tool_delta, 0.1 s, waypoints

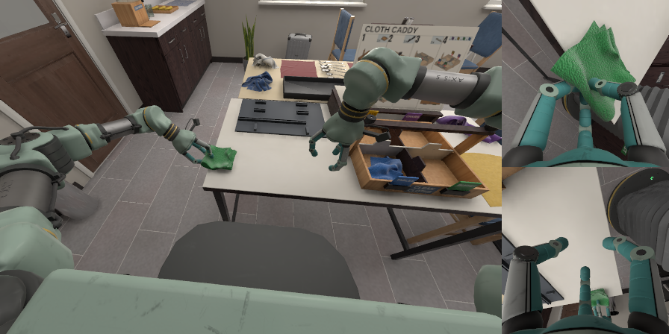R 236 390 342, 0 100 0, -82 0 -57, 59, tips 0 -38 147, 33 19 147, -32 18 147. L -172 525 456, 67 74 -7, 74 -67 -7, 5, tips 0 14 145, 7 -4 143, -8 -5 143. Base. Head 5 52. Camera 531, 0 79 61, 100 0 0

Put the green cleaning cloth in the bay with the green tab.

R500500500500500499499t500500500i499499500m500500500 L500503498501500500495t500483490i481512485m519511485 B500500500 E501500
